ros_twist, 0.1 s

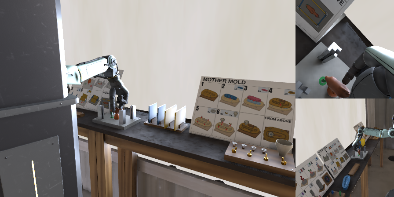R 225 -542 73, -22 27 -94, 23 -92 -32, 19, tips 20 29 149, 20 83 150, 8 52 81, -13 49 73. Base. Camera -681 118 402, 69 -69 -23, -70 -71 1

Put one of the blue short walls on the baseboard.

twist: {linear: {x: -0.001, y: 0.006, z: 0.108}, angular: {x: 0.00, y: 0.00, z: 0.00}}
gripper: {position: 0.021}
thumb: {thumb_x: -0.011, thumb_y: -0.004, thumb_z: 0.000}
index: {index_x: 0.000, index_y: 0.000, index_z: 0.000}
middle: {middle_x: 0.000, middle_y: 0.002, middle_z: 0.013}
ring: {ring_x: 0.000, ring_y: -0.005, ring_z: 0.013}
cmd_vel: {linear: {x: 0.000, y: 0.000}, angular: {z: 0.00}}
